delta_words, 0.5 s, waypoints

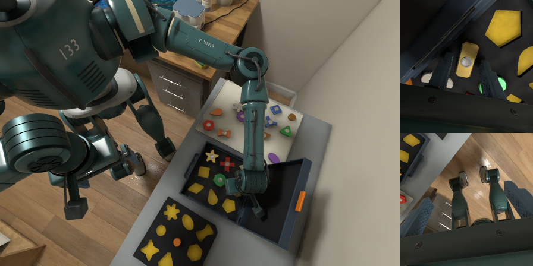R -206 438 76, 0 100 0, -88 0 -47, 110. L 146 702 63, 0 100 0, -99 0 -14, 41. Base. Camera 731, 1 93 37, 100 -1 0

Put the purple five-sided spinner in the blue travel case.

R right 0 L right 15 up 37 away 84 ccw 8 B500500500
